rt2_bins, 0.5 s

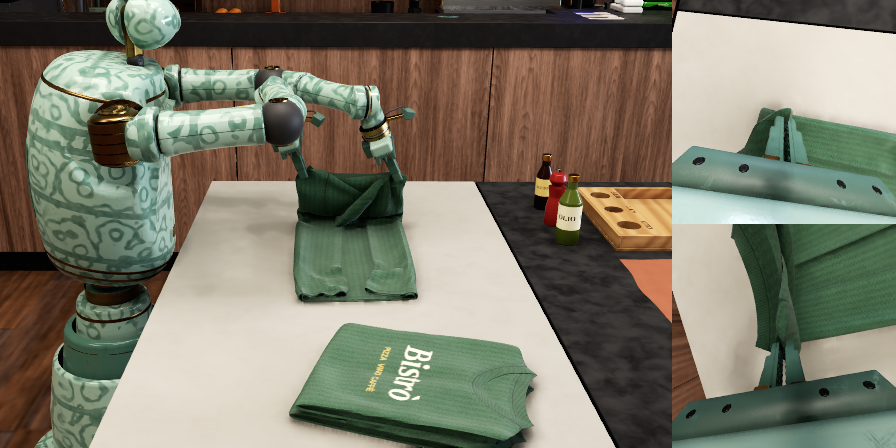R 466 77 153, 31 17 -93, -11 -97 -21, 6. L 691 35 151, 43 15 -89, -10 -97 -21, 4. Base. Camera 348 -1753 728, 10 93 -36, 99 -11 0

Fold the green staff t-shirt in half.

0 128 128 128 128 128 128 244 128 128 128 128 128 128 246 117 31 128
